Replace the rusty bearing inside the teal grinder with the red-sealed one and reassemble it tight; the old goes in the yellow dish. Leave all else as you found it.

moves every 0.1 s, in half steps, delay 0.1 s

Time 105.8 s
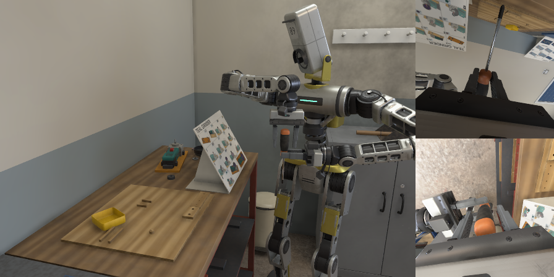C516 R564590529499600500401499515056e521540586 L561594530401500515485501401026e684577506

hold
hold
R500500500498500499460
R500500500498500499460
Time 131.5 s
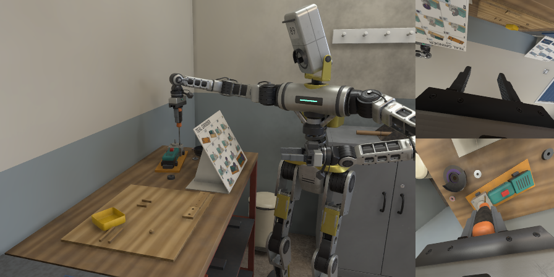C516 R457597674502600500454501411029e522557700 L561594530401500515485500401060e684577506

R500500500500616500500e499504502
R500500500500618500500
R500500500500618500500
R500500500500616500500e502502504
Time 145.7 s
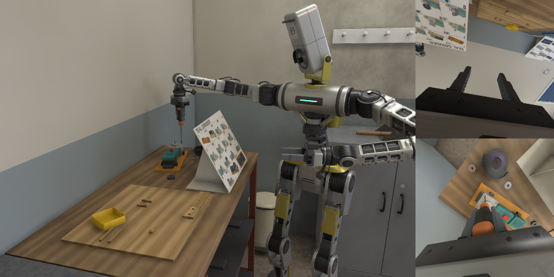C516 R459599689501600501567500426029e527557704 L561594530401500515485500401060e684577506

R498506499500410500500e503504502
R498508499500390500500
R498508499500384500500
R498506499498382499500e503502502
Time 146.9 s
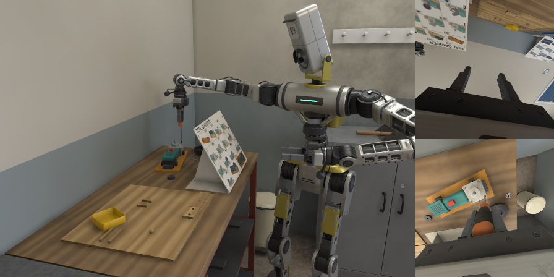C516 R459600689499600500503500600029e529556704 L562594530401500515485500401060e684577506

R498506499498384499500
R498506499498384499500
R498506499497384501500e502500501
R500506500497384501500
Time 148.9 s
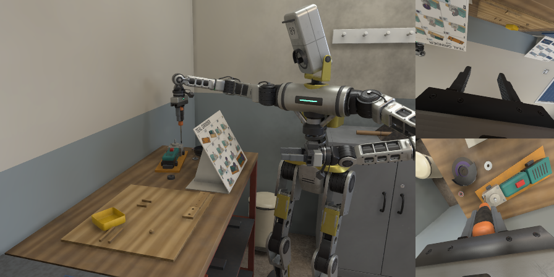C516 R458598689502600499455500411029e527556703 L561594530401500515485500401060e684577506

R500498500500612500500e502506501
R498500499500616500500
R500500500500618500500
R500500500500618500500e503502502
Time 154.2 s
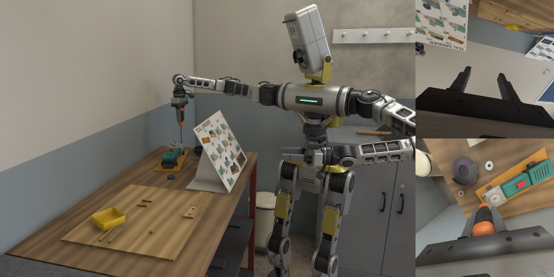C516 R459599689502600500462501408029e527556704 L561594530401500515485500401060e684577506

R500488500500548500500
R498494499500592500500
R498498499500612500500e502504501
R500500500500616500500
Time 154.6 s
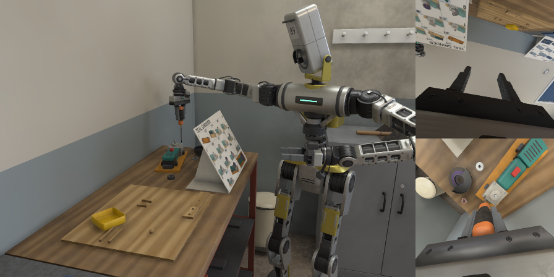C516 R458598689502600499418501443029e527556704 L561594530401500515485500401060e684577506

R501500498500618500500
R500500500500618500500e505504503
R500498500500618500500
R500500500500618500500
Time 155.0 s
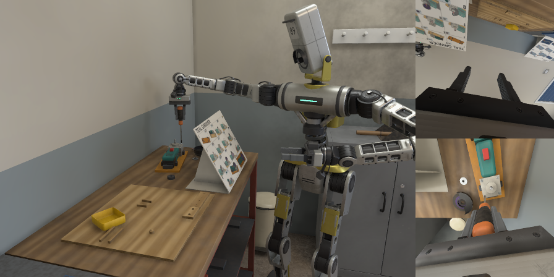C516 R458598689500600498404501527029e528556704 L561594530401500515485500401060e684577506

R500500500500618500500e499502502
R500498500500616500500
R500500500501616498500
R500500500501618498500e500504500
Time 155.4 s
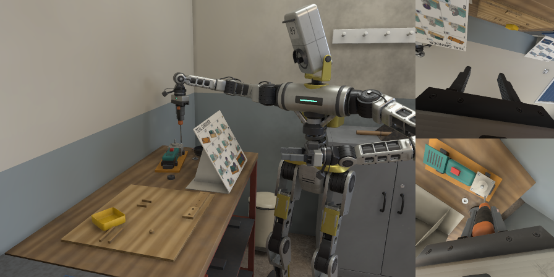C516 R458598689499600499458501591029e528556704 L561594530401500515485500401060e684577506

R500500500500618500500
R500500500500618500500
R499500502500618500500e497504501
R500498500500616500500
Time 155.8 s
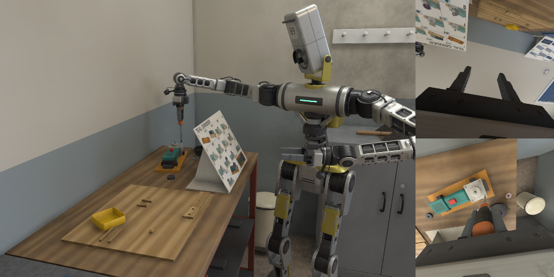C516 R458598689499600500544501590029e528557704 L561594530401500515485500401060e684577506

R500500500501616498500
R502500501501618498500e498498499
R500500500500618500500
R500498500500618500500e498502499
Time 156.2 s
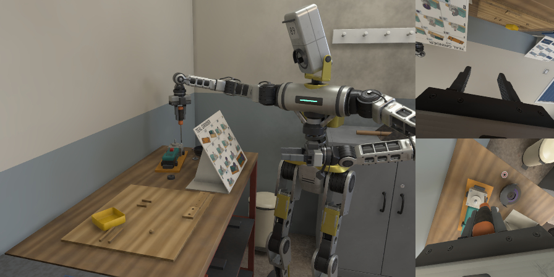C516 R458598689500600501594500535029e528557704 L561594530401500515485500401060e684577506

R500498500500618500500
R500502500500610500500e496506499
R500510500501568498500
R500516500500516500500
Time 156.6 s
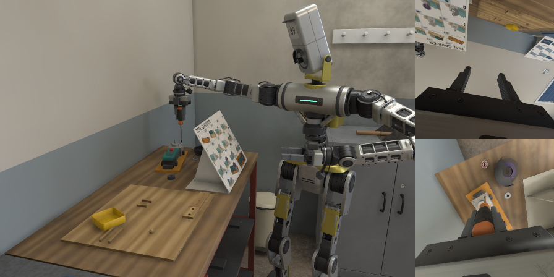C516 R458598689500600501590500456029e527557704 L561594530401500515485500401060e684577506

R501512498500456500500
R500506500500408500500
R500504500500386500500e502502504
R499504502498382499500
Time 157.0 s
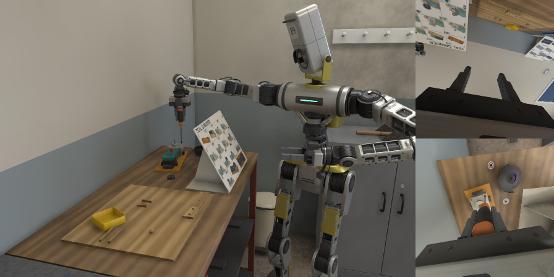C516 R459599689500600502600500506029e528557704 L561594530401500515485500401060e684577506

R499504502500380500500
R500504500500380500500e501502503
R498504499500380500500
R498504499500380500500
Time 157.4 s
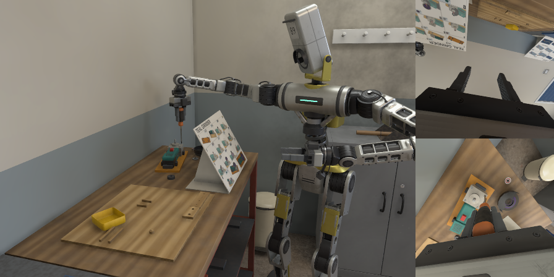C516 R458599689499600501559500581029e528557704 L561594530401500515485500401060e684577506

R500504500497380501500e505500503
R499504502497382501500
R498504499497382501500
R498504499500380500500e502502501
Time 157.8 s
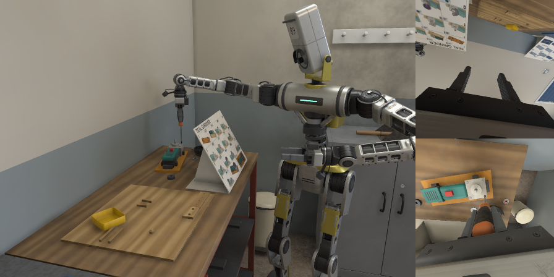C516 R459599689499600499477500597029e528556704 L561594530401500515485500401060e684577506

R498504499499380502500
R498504499497380501500
R498504499497380501500e500502500
R498504499500380500500
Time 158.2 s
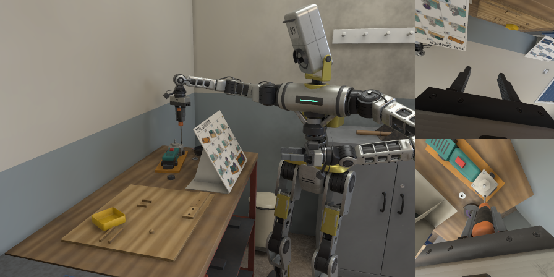C516 R459599689500600499416501554029e528556704 L562594530401500515485500401060e684577506

R498504499500380500500e498504499
R500504500497380501500
R500504500497380501500
R500504500498380499500e500502500
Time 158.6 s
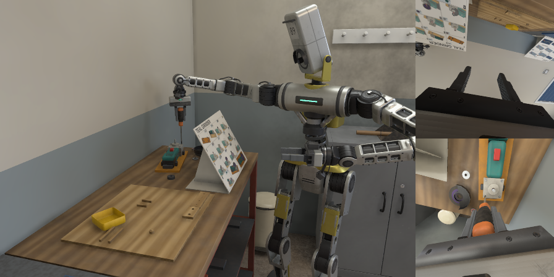C516 R459599689501600499409500459029e528556704 L561594530401500515485500401060e684577506

R498504499498380499500
R498504499498390499500
R500504500500430500500
R500504500500472500500
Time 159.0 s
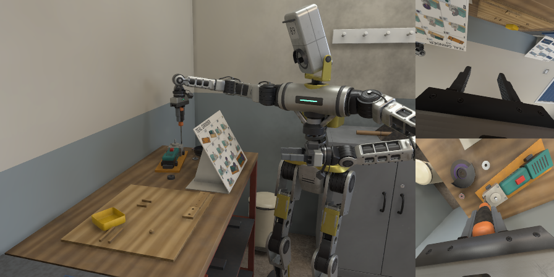C516 R459599689502600500459501409029e527556704 L562594530401500515485500401060e684577506

hold
hold
R500494500
R500486500498508499500
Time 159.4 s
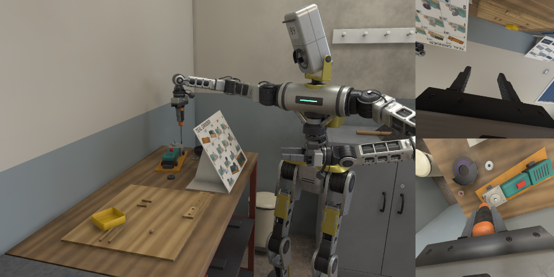C516 R459599689502600500461501408029e527556704 L561594530401500515485500401060e684577506

R500488500500548500500e500506500
R498494499500592500500e498508499
R499498497500612500500
R500500500500616500500
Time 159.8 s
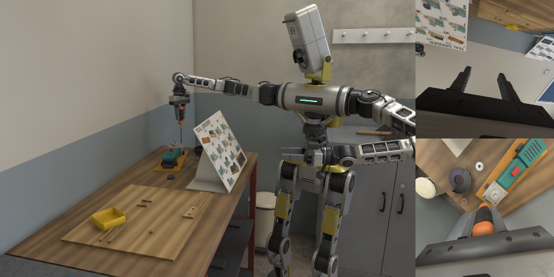C516 R458597689502600499418501443029e527556703 L561594530401500515485500401060e684577506

R500500500500616500500e503502502
R500500500500618500500
R500500500500618500500
R500498500500618500500e501506503
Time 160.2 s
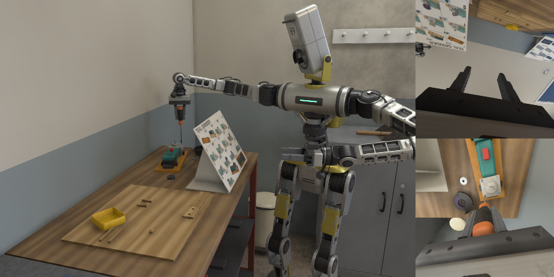C516 R458597689501600498401501516029e527557704 L561594530401500515485501401060e684577506

R500498500500618500500
R498500499500616500500
R500500500501616498500
R500500500500618500500e499504502
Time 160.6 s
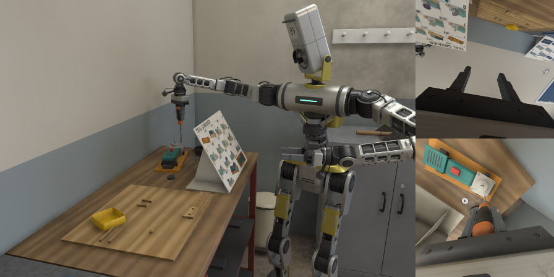C516 R458597689499600498449501586029e528557704 L561594530401500515485500401060e684577506

R500500500502618501500
R502500501500618500500
R501500503500618500500e497502501
R499498502500618500500
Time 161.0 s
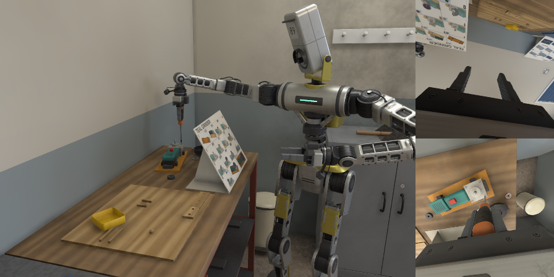C516 R458597689498600500533501594029e528557704 L561594530401500515485500401060e684577506

R498500499501616498500
R501500498501616498500e497502498
R502500501500618500500
R500498500500618500500
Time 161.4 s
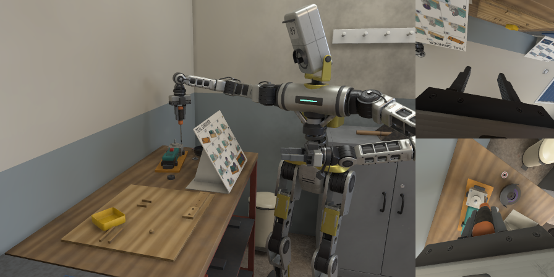C516 R458597689499600501597500525029e528557704 L561594530401500515485501401060e684577506

R500498500500618500500e496504499
R501502498500610500500
R501510498500568500500
R500516500500516500500
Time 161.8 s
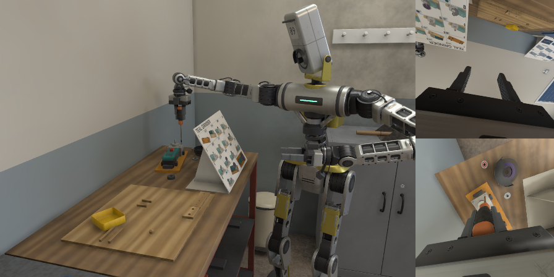C516 R458598689501600501589500454029e527557704 L561594530401500515485500401060e684577506

R500512500500456500500
R500506500500408500500e502502504
R499504502500386500500
R499504502498382499500
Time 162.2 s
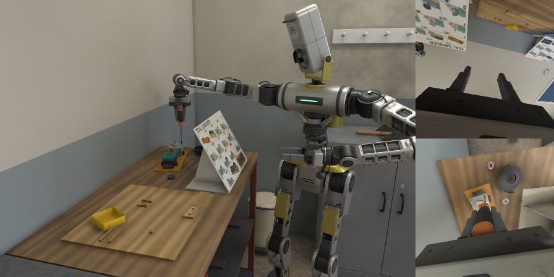C516 R459599689500600502600500495029e527557704 L562594530401500515485500401060e684577506

R499504502498382499500e502504504
R498504499499380502500
R498504499499380502500
R498504499499380502500e502502504
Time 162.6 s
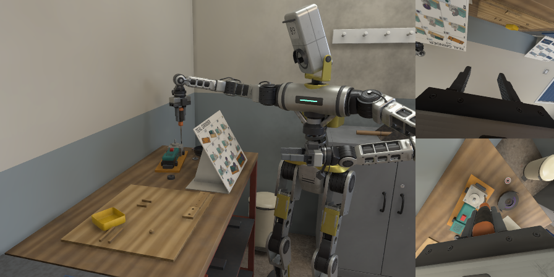C516 R459599689499600501559500581029e528557704 L562594530401500515485500401060e684577506

R498504499500380500500
R498504499500380500500
R499504502497382501500e499502502
R499504502497382501500
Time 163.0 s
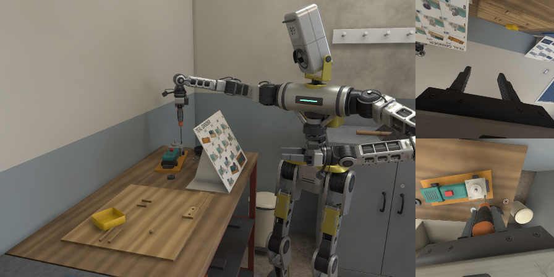C516 R459599689499600500476500597029e528557704 L562594530401500515485500401060e684577506

R498504499497380501500
R498504499499380502500e502498501
R498504499499380502500
R498504499498380499500e498504499
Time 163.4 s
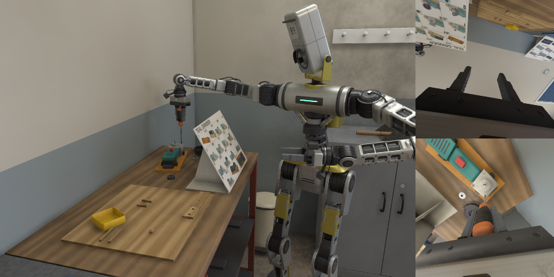C516 R459599689500600499415500553029e528557704 L562594530401500515485500401060e684577506

R498504499498382499500
R498504499498382499500
R500504500497380501500e502502501
R500502500497380501500
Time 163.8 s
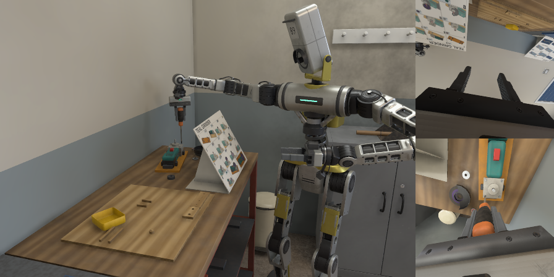C516 R459599689501600499409501459029e527557704 L562594530401500515485500401060e684577506

R500502500498380499500
R498502499500388500500e500502500
R500502500500430500500
R500504500500474500500
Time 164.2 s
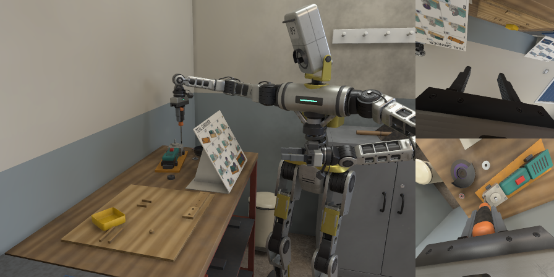C516 R459599689502600500457501410029e527556704 L561594530401500515485500401060e684577506

hold
hold
R500494500
R500486500498508499500
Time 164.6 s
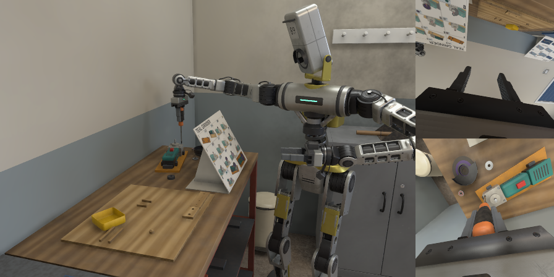C516 R459599689502600500461501408029e527557704 L561594530401500515485500401060e684577506

R500486500498548499500
R500494500500592500500
R498498499502612501500e503506502
R498500499500616500500
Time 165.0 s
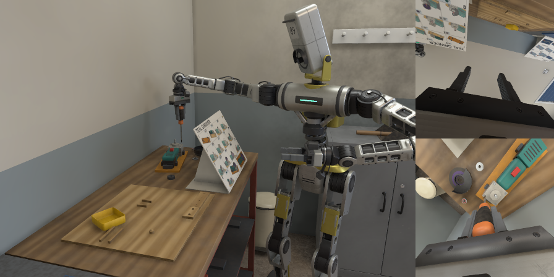C516 R458597689501600499418501443029e527556703 L561594530401500515485500401060e684577506

R500500500500616500500
R500500500500618500500e505502503
R500498500500618500500
R500500500500618500500
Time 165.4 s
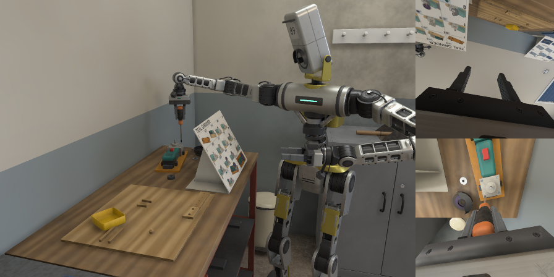C516 R458597689500600498404501526029e527557704 L561594530401500515485500401060e684577506

R500500500500618500500e501506503
R500498500500616500500
R500500500500616500500
R500500500500618500500e501502503
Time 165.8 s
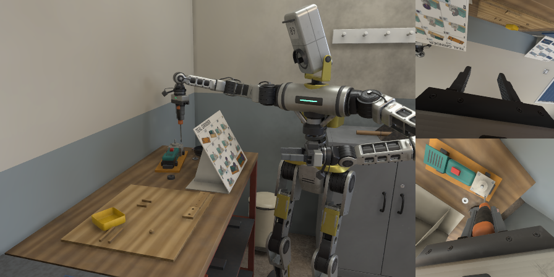C516 R458597689499600499458501591029e528557704 L561594530401500515485500401060e684577506

R500500500500618500500
R500500500501618498500
R499500502501618498500e498502499
R500498500500618500500
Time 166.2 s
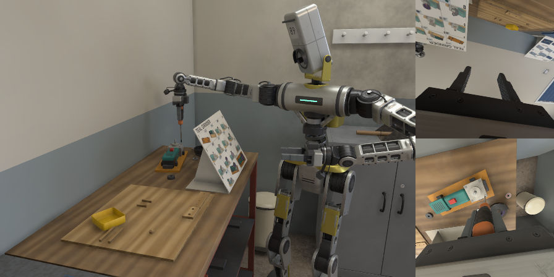C516 R458597689499600500533500594029e528557704 L561594530401500515485500401060e684577506

R500498500500616500500
R502500501500616500500e497502501
R500500500501618498500
R500500500501618498500
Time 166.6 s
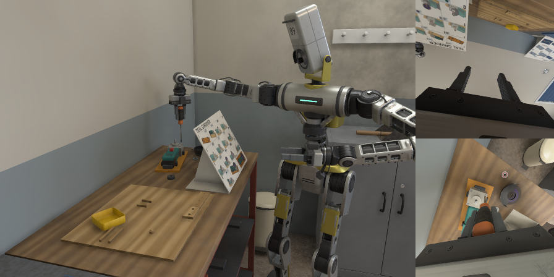C516 R458597689499600501594501535029e528557704 L561594530401500515485500401060e684577506

R500500500500618500500e496502499
R501500498500610500500
R501508498500568500500
R500516500500516500500
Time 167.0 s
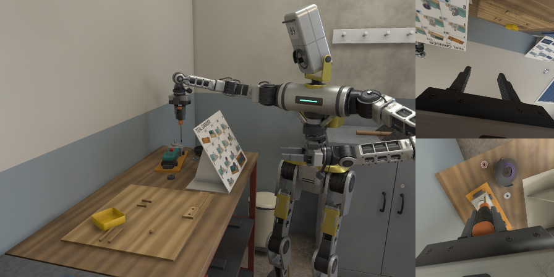C516 R458597689501600501590500456029e527558703 L561594530401500515485500401060e684577506

R500514500500456500500e502504504
R500506500500408500500e501504503
R500502500500386500500
R499502502500382500500
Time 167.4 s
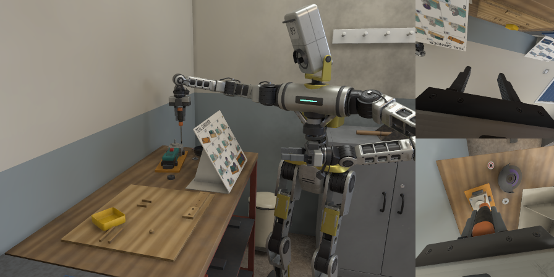C516 R459599689500600502600500495029e527558704 L562594530401500515485500401060e684577506

R499502502498382499500e502502504
R497502501499382502500
R498502499499382502500
R498502499499382502500e502502504
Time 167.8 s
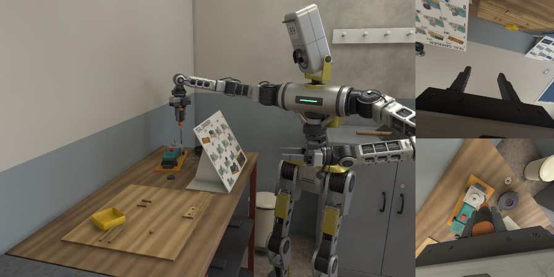C516 R458599689499600501559500581029e528557704 L561594530401500515485500401060e684577506

R498502499499382502500
R498502499500382500500
R498502499499382502500e501502503
R500502500497384501500
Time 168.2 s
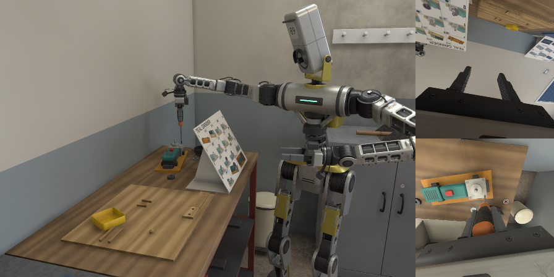C516 R458599689499600500475500597029e528557704 L561594530401500515485500401060e684577506

R500502500497384501500
R498502499499382502500e499502502
R498502499499382502500
R498502499498382499500
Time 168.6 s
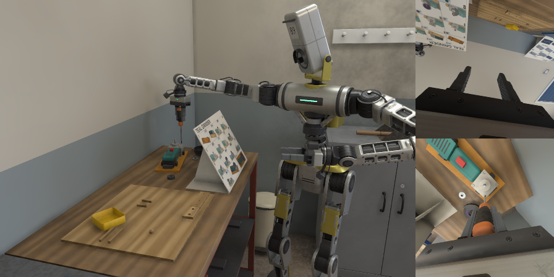C516 R459599689500600499410501543029e528557704 L561594530401500515485500401060e684577506

R498502499498382499500e498500499
R500502500499382502500
R500502500497382501500
R500502500497384501500e500500500
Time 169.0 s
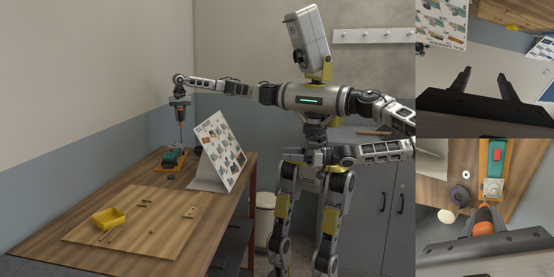C516 R459599689501600499409501458029e528556704 L561594530401500515485500401060e684577506

R498502499500384500500
R499502497500390500500e500504500
R500502500500430500500
hold
